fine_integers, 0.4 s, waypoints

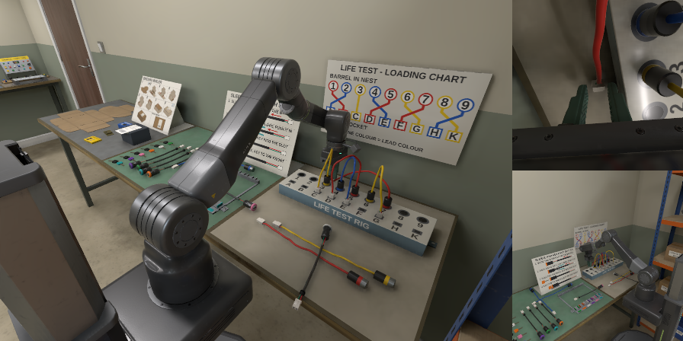R 728 -51 40, -10 -6 -99, -99 15 9, 25. Base. Camera -144 -414 605, 65 56 -51, 65 -76 -2
72839,-5067,3958,19800,-22940,-269,2517,0,0,0

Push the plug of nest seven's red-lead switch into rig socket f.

72592,-5508,2727,19800,-22930,-268,17,3,-1,2
